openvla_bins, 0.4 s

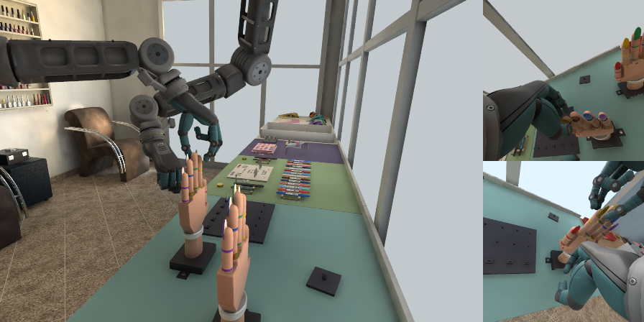R -191 82 753, -8 94 34, 68 30 -67, 6, tips 18 32 106, 18 62 108, 7 43 75, -10 40 66. L -99 -15 647, -10 96 28, -99 -7 -9, 23, tips 15 -28 124, 24 -66 125, 6 -66 125, -10 -40 66. Camera 425, 2 -96 -28

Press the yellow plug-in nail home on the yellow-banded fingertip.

128 128 128 128 128 128 16 128 128 128 128 128 128 128 128 128 128 128 128 128 130 129 128 128 128 25 128 126 128 128 132 128 128 132 128 128 128 128
